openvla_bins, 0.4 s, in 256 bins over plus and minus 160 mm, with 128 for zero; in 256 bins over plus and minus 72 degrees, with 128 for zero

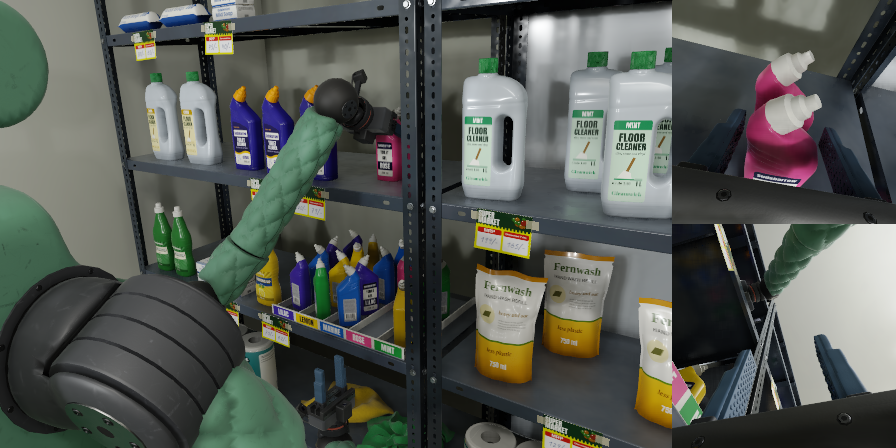R -14 311 1194, -5 -96 -29, -63 26 -73, 55. L 123 -198 1233, 59 19 78, 77 14 -62, 69. Base. Camera 642, -6 -96 -29

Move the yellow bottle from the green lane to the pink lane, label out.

128 128 128 128 128 128 128 100 146 98 126 133 132 159 128 128 128
